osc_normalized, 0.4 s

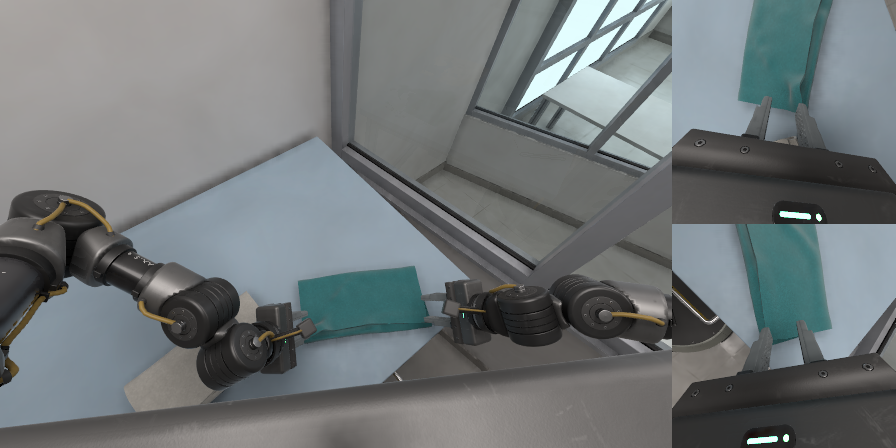R 316 -227 886, 37 43 -82, 91 2 42, 34. L 307 43 888, 40 -42 -82, -91 -2 -42, 33. Base. Head -6 56. Camera 121 -6 1529, 55 -6 -83, -10 -99 0

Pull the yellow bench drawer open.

[0.131, -0.002, 0.150, -0.014, 0.081, -0.003, 0.34, 0.135, 0.150, 0.152, 0.008, 0.080, 0.011, 0.33, 0.000, 0.000, 0.000, 0.000, 0.000]
